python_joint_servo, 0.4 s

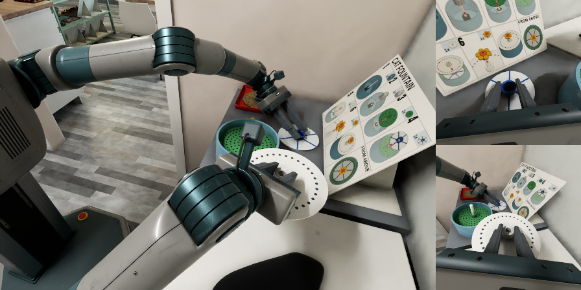R joints 76 9 -42 72 76 -70 162, 797 104 181, 33 79 -52, 92 -39 0, 31. L joints 107 2 126 74 121 71 -112, 849 461 26, 76 -32 -57, -39 -92 0, 41. Torso joints 550. Base. Camera 763 -252 552, -21 71 -67, 95 30 3
right.servo_j([1.327, 0.157, -0.734, 1.261, 1.323, -1.225, 2.823])
right.gripper.move(0.031)
left.servo_j([1.865, 0.043, 2.201, 1.287, 2.105, 1.247, -1.957])
left.gripper.move(0.041)
torso.move(0.550)
base.move(0.000, 0.000, 0.000)

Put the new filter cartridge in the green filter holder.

right.servo_j([1.327, 0.158, -0.733, 1.264, 1.323, -1.225, 2.824])
right.gripper.move(0.000)
left.servo_j([1.970, -0.003, 2.150, 1.369, 2.045, 1.294, -1.911])
left.gripper.move(0.031)
